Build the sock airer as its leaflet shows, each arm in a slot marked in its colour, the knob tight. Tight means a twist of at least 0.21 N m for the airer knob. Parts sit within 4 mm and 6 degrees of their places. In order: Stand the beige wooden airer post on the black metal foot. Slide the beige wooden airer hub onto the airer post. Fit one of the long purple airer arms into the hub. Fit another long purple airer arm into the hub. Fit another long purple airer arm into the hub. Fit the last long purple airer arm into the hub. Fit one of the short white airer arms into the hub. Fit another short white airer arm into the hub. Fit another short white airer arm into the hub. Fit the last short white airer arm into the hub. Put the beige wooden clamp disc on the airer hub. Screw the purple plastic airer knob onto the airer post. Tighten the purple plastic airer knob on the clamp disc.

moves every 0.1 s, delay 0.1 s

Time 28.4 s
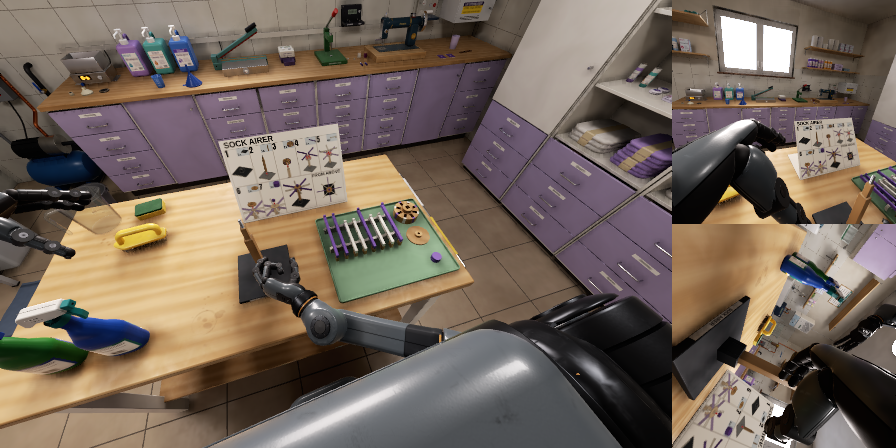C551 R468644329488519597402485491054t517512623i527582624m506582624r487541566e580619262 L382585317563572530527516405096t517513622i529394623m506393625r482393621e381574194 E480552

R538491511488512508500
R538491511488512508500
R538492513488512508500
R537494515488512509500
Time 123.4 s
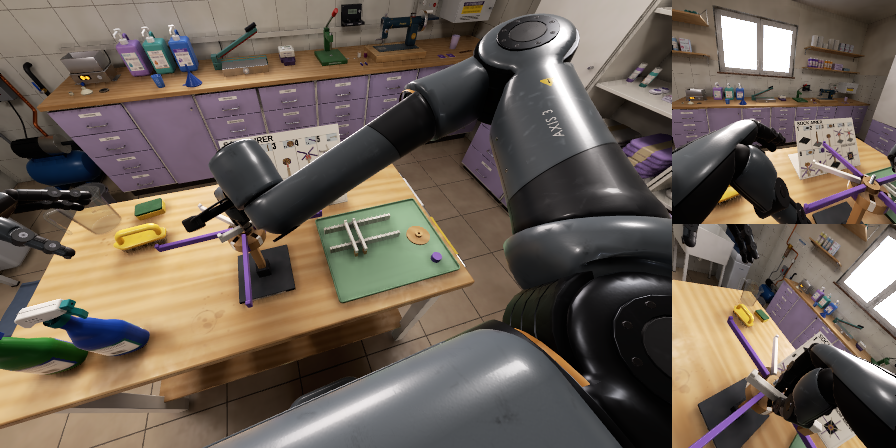C551 R449601327500600500431500573005t517536623i524557625m506557625r486543557e553530328 L382585317563572530527516405096t517513622i529394623m506393625r482393621e381573194 E480552

R467500481500482501500
R468500482500483501500
R474505485499486500500
R481510489499489500500
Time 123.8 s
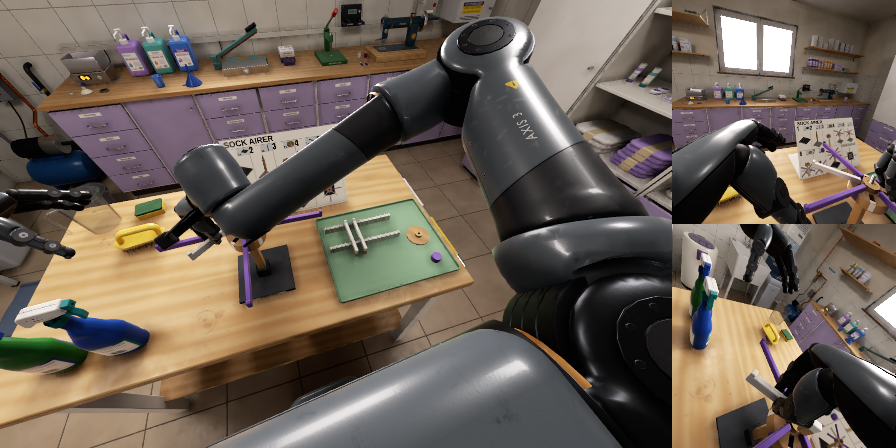C551 R436602319500600499416501554005t517536623i524557625m506557625r486543557e542530328 L382585317563572530527516405096t517513622i529394623m506393625r482393621e381573194 E480552

R490514494500494501500
R497515497500498501500
R501509500
R501503500
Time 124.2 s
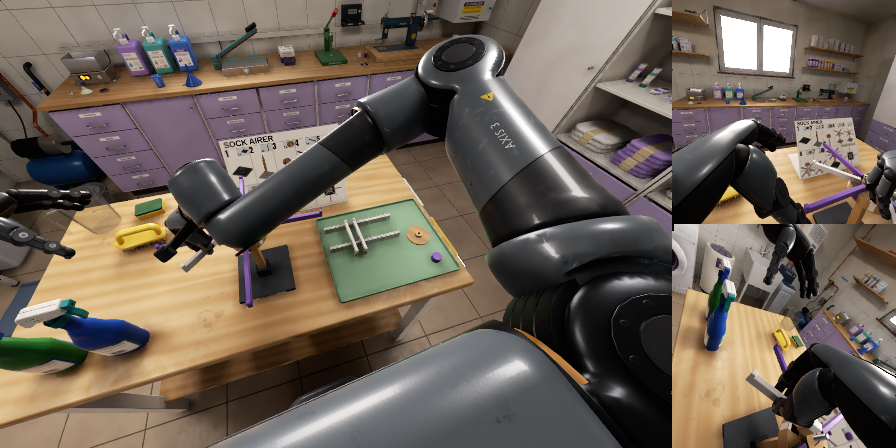C551 R433608318500600499413500549005t517536623i524557625m506557625r486543557e540534328 L382585317563572530527516405096t517513622i529394623m506393625r482393621e381573194 E480552

hold
hold
hold
R500503500502499501500
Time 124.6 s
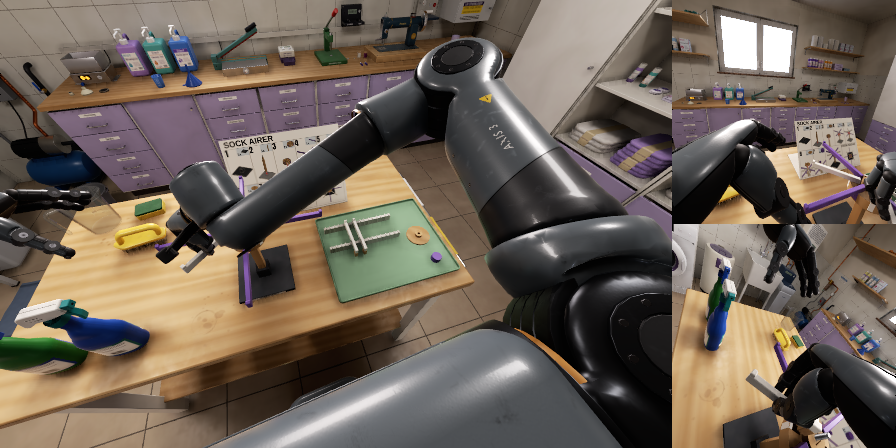C551 R433608318500600499413500549005t517536623i524557625m506557625r486543557e540534329 L382585317563572530527516405096t517513622i529394623m506393625r482393621e381573194 E480552

R500505500503499501500
R500507499503499501500e497503500
R500507500502500501500e497504500
R500505500501500501500e499502500
